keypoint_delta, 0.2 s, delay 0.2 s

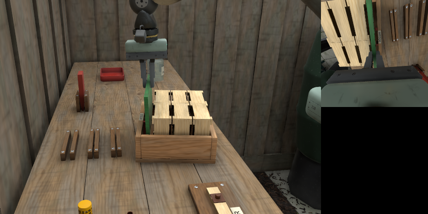R -31 272 858, 5 100 -3, -100 5 1, 9. Camera 437, 0 37 93, 100 -1 0

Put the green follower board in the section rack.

R502530495490501505509500505
